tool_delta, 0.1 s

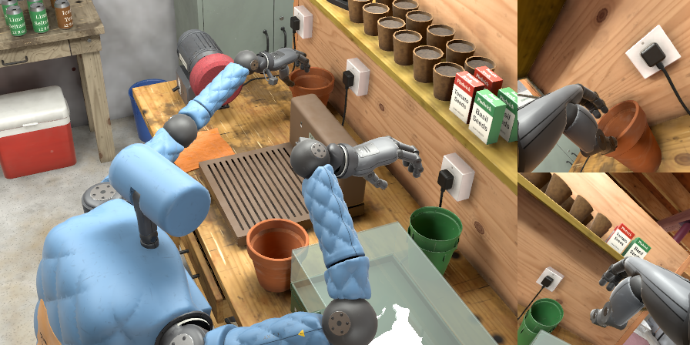R 272 850 1104, 54 82 21, 77 -58 26, 46, tips 17 15 123, 26 78 125, 6 79 125, -15 79 121. L 120 1075 1896, 41 84 36, -63 54 -55, 46, tips 17 -15 123, 26 -78 124, 6 -79 124, -15 -79 121. Camera 1237, 0 61 79, 100 0 0

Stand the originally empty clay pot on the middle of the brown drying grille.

R500500500500500500501t500500500i500499500m500499500r500500500 L501502505500500500501t500500500i500500500m500500500r500499500
